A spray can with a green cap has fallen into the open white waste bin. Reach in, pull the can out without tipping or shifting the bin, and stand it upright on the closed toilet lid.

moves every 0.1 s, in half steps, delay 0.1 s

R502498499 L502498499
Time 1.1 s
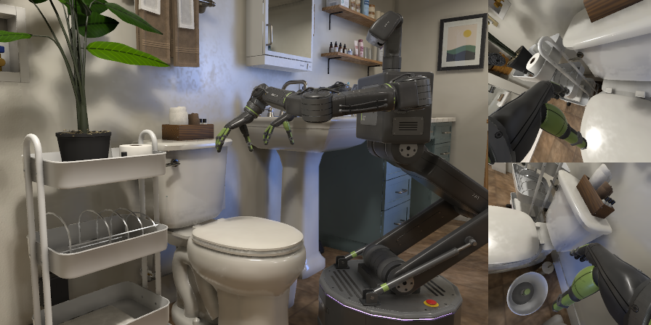C507 R541537703500600500400500494096t515488623i521606624m504606625r487607622l472604602e621480757 L494537621500600500600500506096t515512623i521394624m504394625r487393622l472396602e558500556

R502494499 L502494499
R501486497e500488500 L502486499e500488500
R501474497e500476500 L502474499e500476500
R501462497e500466500 L501462497e500466500
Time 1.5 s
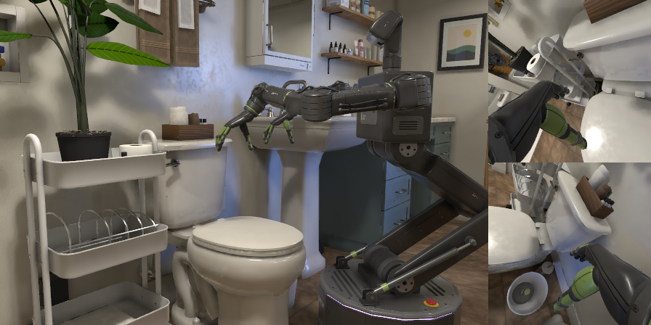C507 R541536703500600500400500494096t515488623i521606624m504606625r487607622l472604602e622479757 L494536621500600500600500506096t515512623i521394624m504394625r487393622l472396602e558499556

R502454499e502462499 L501454497e500462500
R502456499e503464501 L501456497e501462502
R502456499e500460500 L502456499e499460503
R501456497e500456500 L502456499e501458502
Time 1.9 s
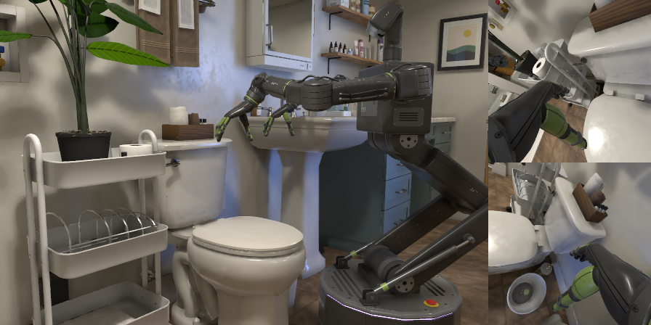C507 R541525703500600500400500494096t515488623i521606624m504606625r487607622l472604602e622469757 L494525621500600500600500506096t515512623i521394624m504394625r487393622l472396602e557489556

R502454499e500454500 L502454499e500456500
R501454497e500454500 L503454498e500456500
R502456499e500456500 L503458498e500458500
R503456498e500456500 L502456499e500458500
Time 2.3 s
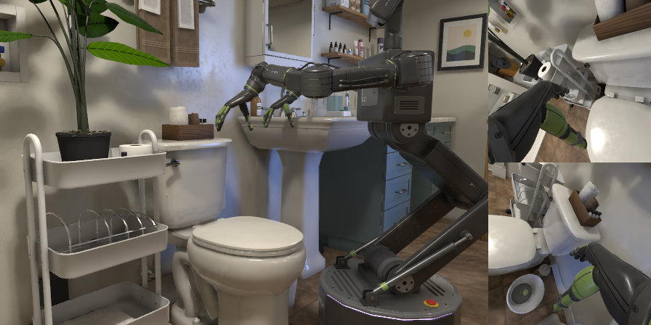C507 R541517703500600500400500494096t515488623i521606624m504606625r487607622l472604602e622462757 L494517621500600500600500506096t515512623i521394624m504394625r487393622l472396602e558481556

R502452496e500456500 L502452499e499456503
R502454496e500456500 L502452499e498456501
R502462499e500462500 L502462499e500464500
R502462499e500462500 L502464496e500464500
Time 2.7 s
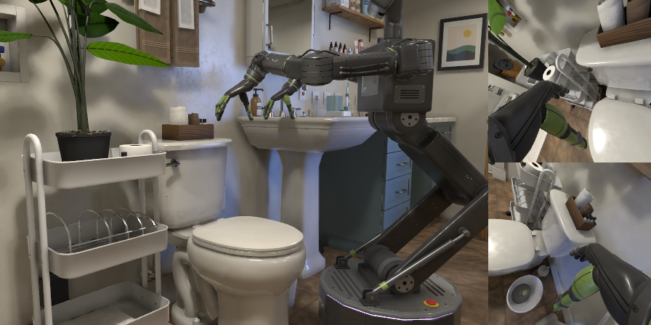C507 R541508703500600500400500494096t515488623i521606624m504606625r487607622l472604602e622453757 L494508621500600500600500506096t515512623i521394624m504394625r487393622l472396602e557472556

R502458499e500460500 L502460499e500462500
R502458499e500460500 L502458499e501460502
R502456499e500458500 L502454499e499458503
R501456497e500458500 L502456496e500458500
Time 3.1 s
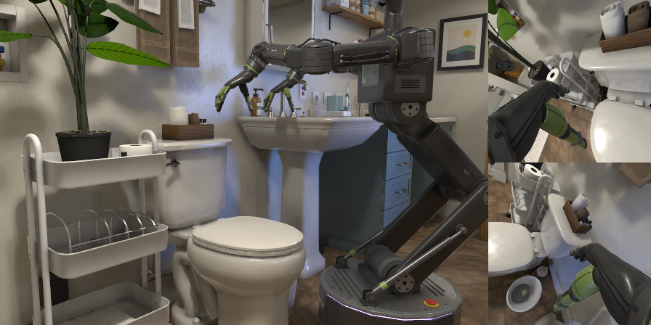C507 R541499703500600500400500494096t515488623i521606624m504606625r487607622l472604602e622444757 L494500621500600500600500506096t515512623i521394624m504394625r487393622l472396602e558464556

R502460496e500462500 L503460498e500462500
R503464498e500466500 L502466499e501466502
R502472499e498464501 L502472499e501468502
R502482499e498474501 L502482499e500476500
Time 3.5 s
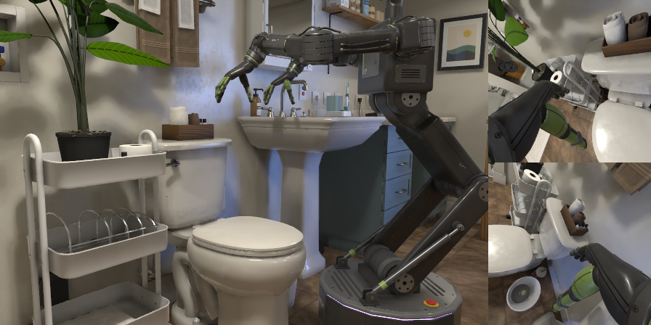C507 R541491703500600500400500494096t515488623i521606624m504606625r487607622l472604602e622436757 L494492621500600500600500506096t515512623i521394624m504394625r487393622l472396602e558456556

Re500492500 Le501496502
hold
L503496498
hold
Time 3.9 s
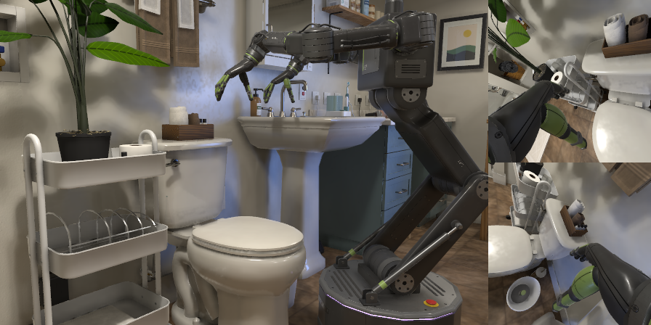C507 R541491703500600500400500494096t515488623i521606624m504606625r487607622l472604602e622433757 L494491621500600500600500506096t515512623i521394624m504394625r487393622l472396602e558453556

hold
R501498497
R501504494500498500500
R501516490503494501500
R502530485503490501500
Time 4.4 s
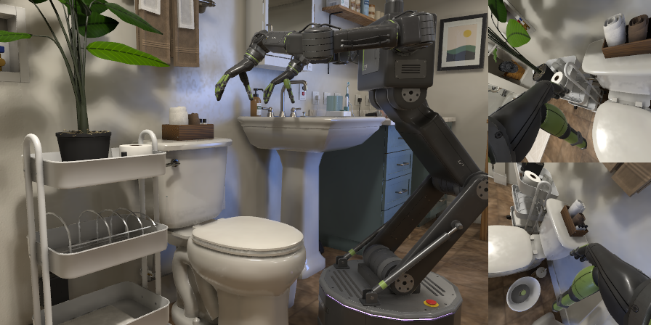C507 R541493702500600500400500492096t515488623i521606624m504606625r487607622l472604602e621435758 L494491621500600500600500506096t515512623i521394624m504394625r487393622l472396602e558453556

R504544476503486501500
R505556471503482501500
R509566466504480502500e487576494
R516574461505480504500e497590492
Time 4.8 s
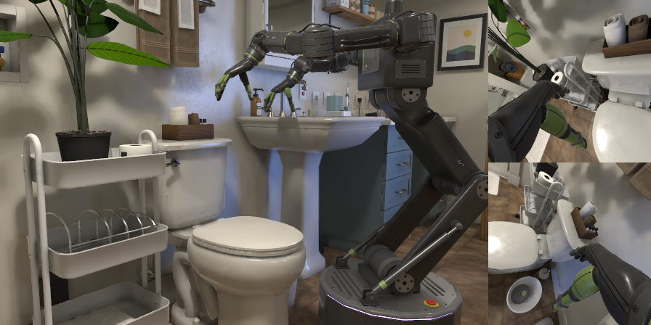C507 R542505697499600503402499479096t515488623i521606624m504606625r487607622l472604602e618448757 L494491621500600500600500506096t515512623i521394624m504394625r487393622l472396602e558453556

R522582457503480505500e506600484
R529582456503482505500e518606476
R537582457503486505500e536608470
R543580460503490505500e552604462
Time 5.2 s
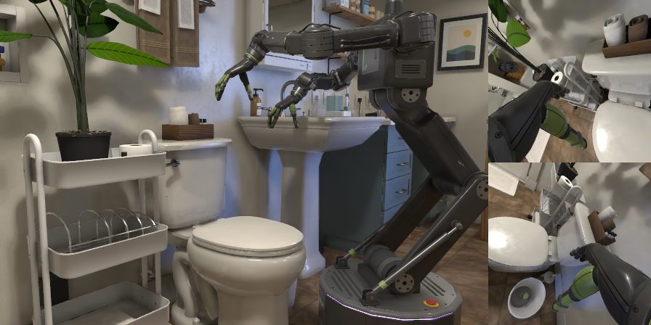C507 R548523688495600505406497467096t515488623i521606624m504606625r487607622l472604602e622470753 L494491621500600500600500506096t515512623i521394624m504394625r487393622l472396602e558453556

R548574464506492506500e564596455
R552568469508496505500e575588447
R554560477508500505500e583572444
R557554485509502504500e587558442
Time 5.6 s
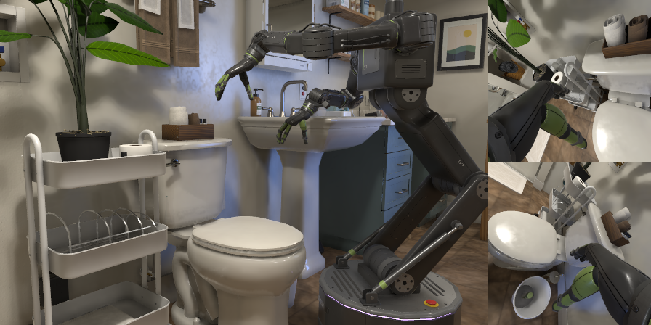C507 R558539682492599509407496464096t515488623i521606624m504606625r487607622l472604602e638489742 L494491621500600500600500506096t515512623i521394624m504394625r487393622l472396602e558453556

R558546491512504500500e584544442
R556538495512506500500e578530443
R549530499512506500500e568518450
R543524501511506498500e557512456
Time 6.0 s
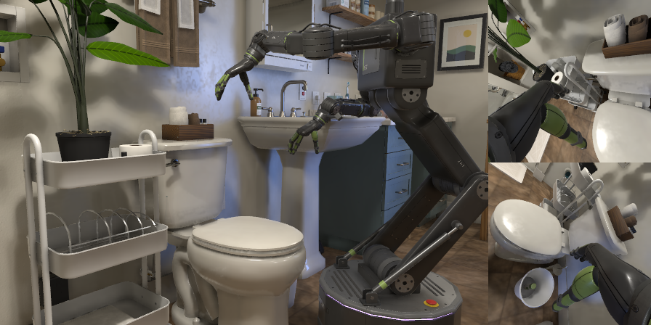C507 R570548682492598518406499467096t515488623i521606624m504606625r487607622l472604602e655496731 L494491621500600500600500506096t515512623i521394624m504394625r487393622l472396602e558453556

R534516502510506496500e542506466
R524508501e528504477
R514502500503502498500e516502488
hold
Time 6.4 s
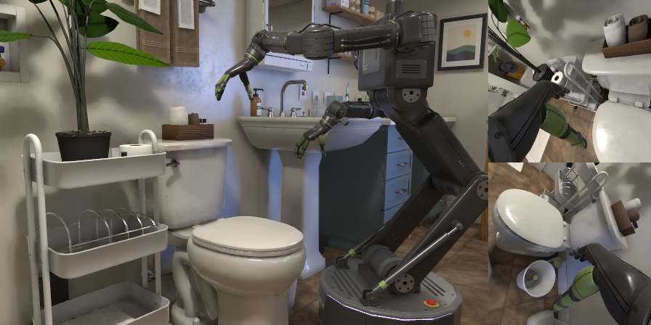C507 R576551683495597522405502470096t515488623i521606624m504606625r487607622l472604602e662497726 L494491621500600500600500506096t515512623i521394624m504394625r487393622l472396602e558453556

hold
hold
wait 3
R501496497
hold
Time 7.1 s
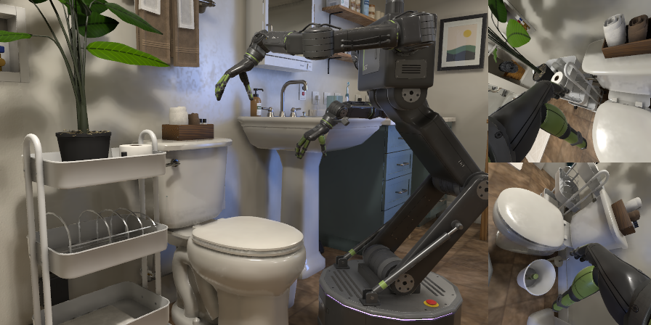C507 R576550683495597523405502470096t515488623i521606624m504606625r487607622l472604602e662497725 L494491621500600500600500506096t515512623i521394624m504394625r487393622l472396602e558453556

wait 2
R503500498
R502506499e503506501 L502504499e499504498
R502514499e501514502 L502514499e499512498
R502522499e500524500 L502522496e499524498
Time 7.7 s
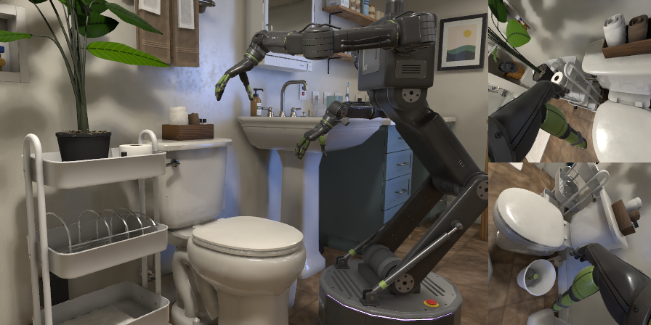C507 R576551683495597523405502470096t515488623i521606624m504606625r487607622l472604602e662498725 L494491621500600500600500506096t515512623i521394624m504394625r487393622l472396602e558454556

R501530497e500534500 L501530497e500534500
R501538497e500540500 L502538499e500540500
R502544499e502542499 L502546499e500544500
R502548499e503542498 L502548499e502546499
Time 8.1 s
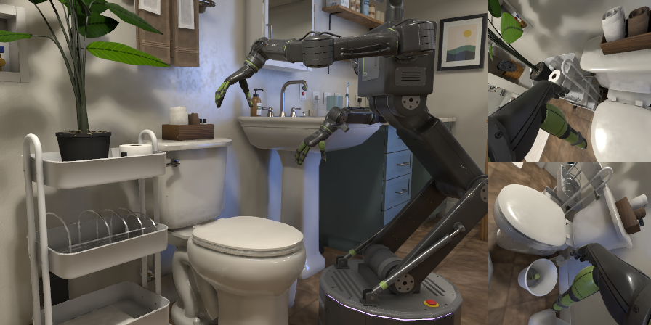C507 R576559683495597523405502470096t515488623i521606624m504606625r487607622l472604602e662507725 L494499621500600500600500506096t515512623i521394624m504394625r487393622l472396602e558463556

R502544499e502540499 L502544496e502544499
R501538497e500538500 L501538497e500540500
R501532497e501538502 L501532497e500536500
R499536498e501540502 L502536499e500538500
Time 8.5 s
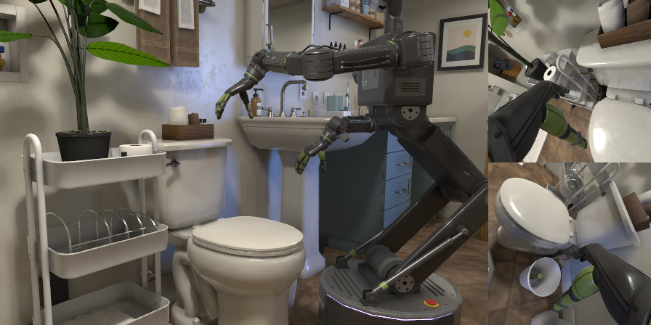C507 R576569683495597523405502470096t515488623i521606624m504606625r487607622l472604602e663515725 L494509621500600500600500506096t515512623i521394624m504394625r487393622l472396602e558472556

R500536500e501540502 L502536499e500538500
R502538499e501540502 L501538497e500540500
R502536499e501540502 L501536497e500540500
R501540497e500540500 L501540497e500542500
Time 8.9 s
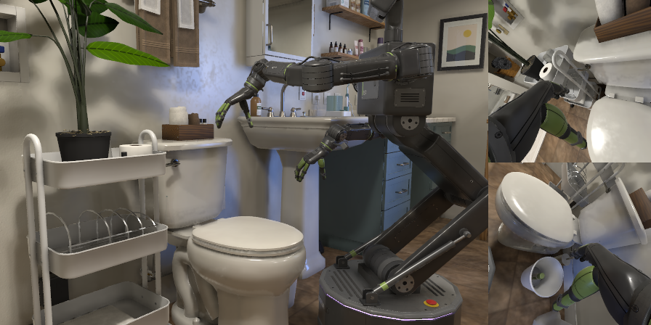C507 R576576683495597523405502470096t515488623i521606624m504606625r487607622l472604602e663522725 L494517621500600500600500506096t515512623i521394624m504394625r487393622l472396602e558478556

R501538497e500540500 L502540499e500540500
R499536498e500540500 L502538499e500540500
R500536500e501538502 L501534497e500538500
R502536499e501538502 L499536498e500538500
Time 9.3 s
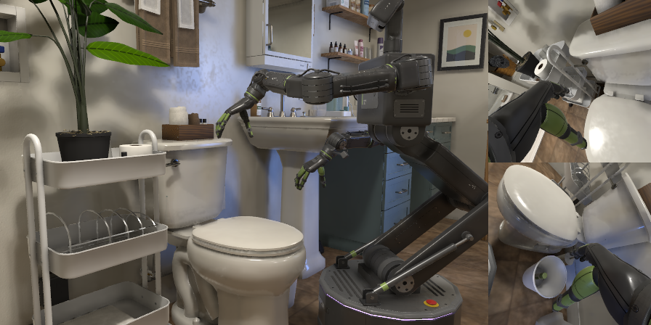C507 R576585683495597523405502470096t515488623i521606624m504606625r487607622l472604602e662531725 L494525621500600500600500506096t515512623i521394624m504394625r487393622l472396602e558487556

R502540499e502540499 L499540498e500540500
R499538498e500540500 L502538499e500540500
R499536498e500540500 L502536499e500538500
R502538499e501540502 L501538497e500540500
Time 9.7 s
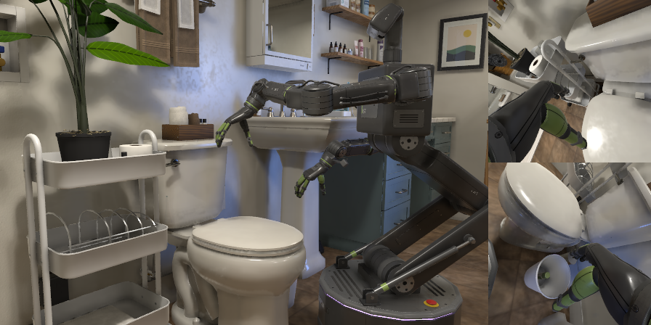C507 R576594683495597523405502470096t515488623i521606624m504606625r487607622l472604602e663539725 L494534621500600500600500506096t515512623i521394624m504394625r487393622l472396602e558495556

R502538499e501540502 L499540498e500542500
R500538500e500540500 L501540497e500542500
R499538498e500540500 L502538499e500538500
R499538498e500540500 L501538497e500538500
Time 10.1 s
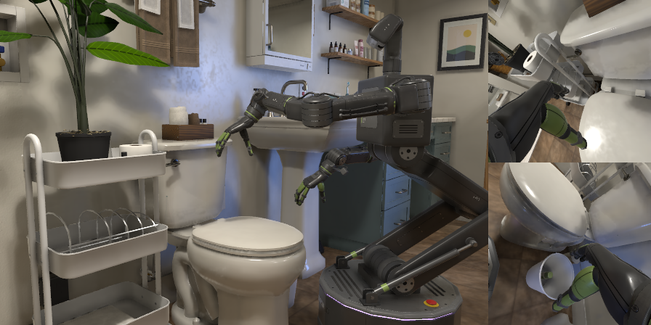C507 R576602683495597523405502470096t515488623i521606624m504606625r487607622l472604602e663548725 L494543621500600500600500506096t515512623i521394624m504394625r487393622l472396602e558504556

R499538498e500540500 L499538498e500540500
R500536500e501540502 L499536498e500540500
R502538499e501540502 L500538500e500540500
R502538499e501540502 L502538499e500540500
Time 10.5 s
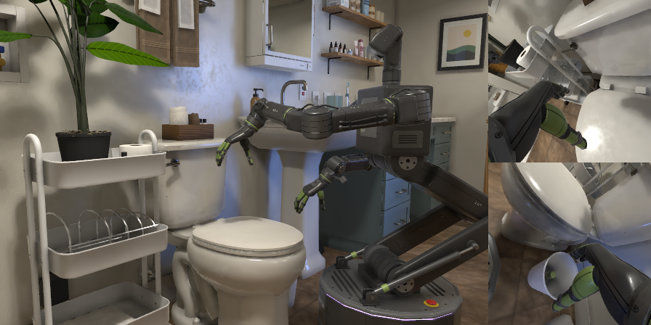C507 R576611683495597523405502470096t515488623i521606624m504606625r487607622l472604602e662556725 L494551621500600500600500506096t515512623i521394624m504394625r487393622l472396602e558513556

R501532497e501540502 L501534497e500538500
R499524498e499536503 L499524498e500530500
R500514500e499524503 L499514498e500518500
R500506500
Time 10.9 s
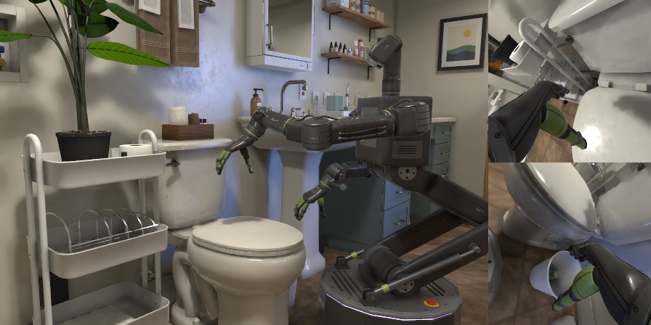C507 R576618682495597523405502470096t515488623i521606624m504606625r487607622l472604602e662565725 L494558621500600500600500506096t515512623i521394624m504394625r487393622l472396602e558521556

hold
hold
hold
R486508504501506497500t500504501i500496501m500495500r500495500l500497502 L494502480
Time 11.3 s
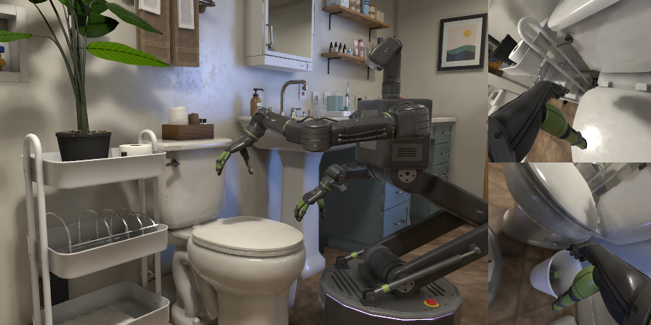C507 R576619683495597523405502470096t515488623i521606624m504606625r487607622l472604602e662566725 L494559621500600500600500506096t515512623i521394624m504394625r487393622l472396602e558521556

R468520513500512496500t500512501i500488501m500488500r500488500l500491505 L487500461500498500500
R450530522498518494500t500511501i500487501m500488500r500488500 L480498439500494500500
R439536534495522492500t500513500i500488500m500488500r500488500l501491504 L474498426500494500500
R431542544492524491500t500503500i500499500m500499500r500494500 L470498412500494500500
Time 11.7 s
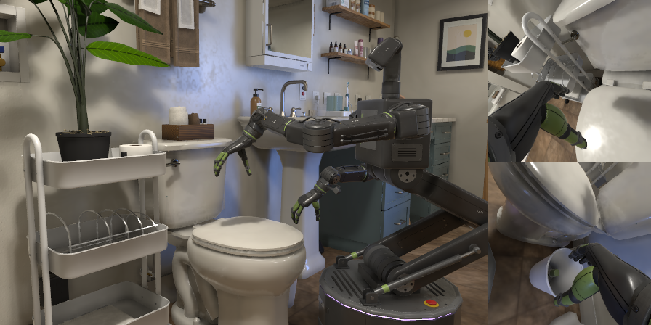C507 R569624686501598522402506479080t515499624i521593626m504595625r488595622l472596607e654573722 L491559611499600500600501509096t515512623i521394624m504394625r487393622l472396602e559522549

R429550552488526493500t500513501i500494501m500496500r500494500l501495502 L467498405502494499500
R432552558485526498500t500505500i500499500m500499500 L467496405502492499500e516496451
R437556562482524502500t500516500i500492500m500495500 L469496411500492500500e515488457
R443556560485522507500t500498499i500500499m500496500 L474494422e512490466
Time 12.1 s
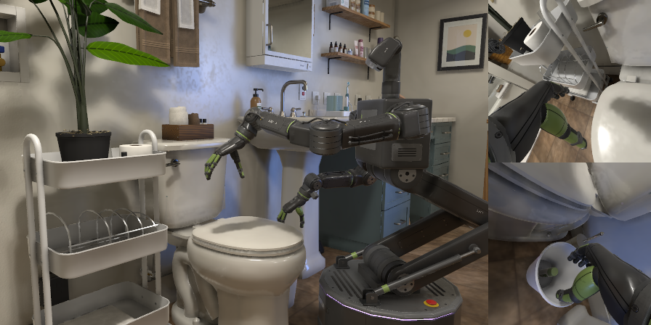C507 R556634695509599513401509495067t515508625i521588626m504591625r488589622l473591609e646576721 L485559594500600501599500513096t515512623i521394624m504394625r487393622l472396602e562522541

R450556556488522510500t500505500i500497500m500496500 L480496435500496500500
R460550545491522513500t500492500i500502500m500499500 L485498450
R468544535495520510500t500495500 L489498464500496500500
R476534525498516508500 L494498480
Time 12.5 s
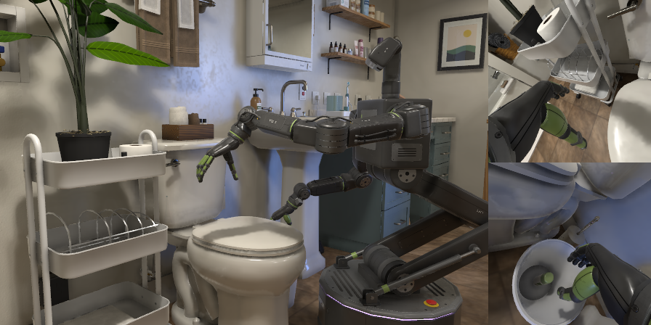C507 R544647707503600501401503513062t515510625i521587626m504587625r488588622l473590609e638580717 L480558579500600501599500516096t515512623i521394624m504394625r487393622l472396602e564520534

R482524516500512507500
R491512508
hold
hold
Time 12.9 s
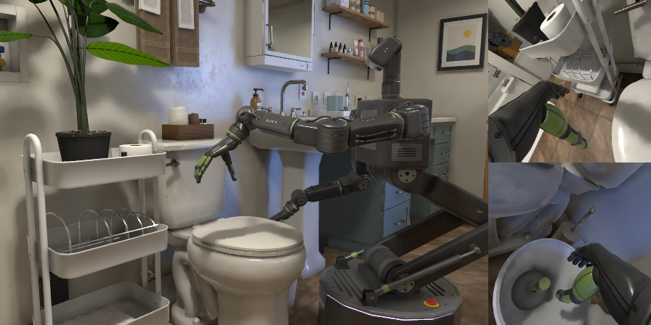C507 R540652710500600500402500520066t515506625i521587626m504588625r488588622l473590609e637582714 L480558577500600500598500517096t515512623i521394624m504394625r487393622l472396602e565520534

hold
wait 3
L502496499
hold
hold
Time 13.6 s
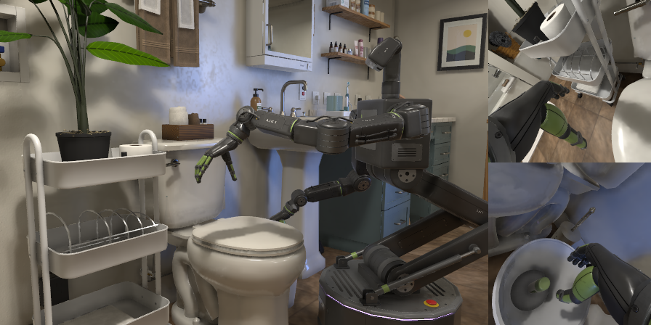C507 R540652710500600500402500520066t515506625i521587626m504588625r488588622l473590609e637582714 L480558577500600500598500517096t515512623i521394624m504394625r487393622l472396602e565520534

hold
R502514499
R503534498
R505552497
R505564497
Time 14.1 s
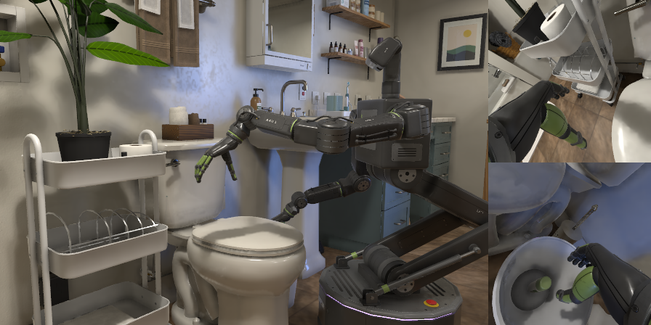C507 R541657710500600500402500520066t515506625i521587626m504588625r488588622l473590609e636583712 L480558577500600500598500517096t515512623i521394624m504394625r487393622l472396602e565520534

R505578497
R503586498
R502584499
R500576500500500500500
